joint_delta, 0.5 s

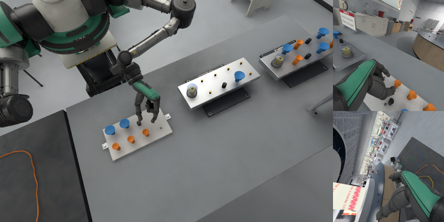R joints 79 18 13 126 -33 -107 96, 424 -485 493, 95 -30 10, -26 -91 -32, 96, tips 15 -12 123, 21 106 124, 4 106 125, -13 107 122, -28 104 102. L joints 84 45 -83 124 19 -82 144, 565 60 74, 54 -52 -66, -70 -72 0, 18, tips 15 -23 124, 15 -70 126, 7 -43 74, -10 -40 66, -21 -39 59. Torso joints 186. Base. Camera 850 22 665, -41 17 -90, 53 85 -8

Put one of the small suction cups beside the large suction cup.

R499500500500500500500500 L490494494492486505506499t500500500i500500500m500500500r500500499l500500500
